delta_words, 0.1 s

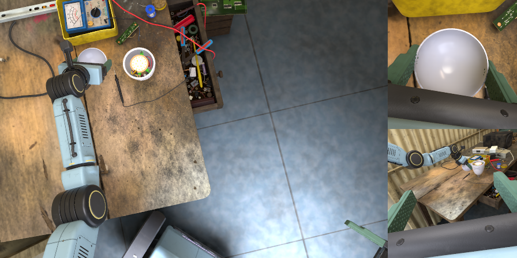R 272 678 -170, -84 7 54, 54 -4 84, 110. L -317 976 310, 5 82 57, 100 0 -8, 86. Camera 1010, -1 99 11, 100 1 0

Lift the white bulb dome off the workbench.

R right 0 L up 21 near 6 tipaway 1 cw 1 close 10
